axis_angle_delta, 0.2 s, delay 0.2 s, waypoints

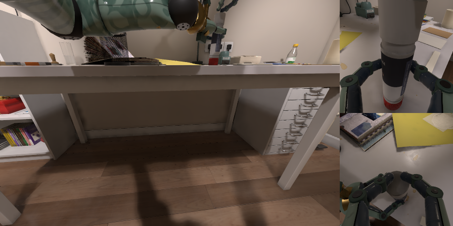R 555 211 908, 18 80 -57, 97 -24 -4, 6, tips 0 -8 96, 0 9 97. L 551 213 834, 98 -12 -15, -12 -99 0, 24, tips 0 18 96, 0 -17 96. Head 39 23. Camera 119 59 753, 72 58 -39, 63 -78 0

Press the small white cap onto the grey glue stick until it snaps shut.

right position: 0.0 0.0 0.0; rotation: -0.06 -0.99 0.08 0.7; gripper: 0.2; thumb: 0.0 0.1 0.0; index: 0.0 -0.2 0.0
left position: 0.0 0.0 0.0; gripper: 1.0; thumb: 0.0 -2.8 -1.5; index: 0.0 3.7 -2.9
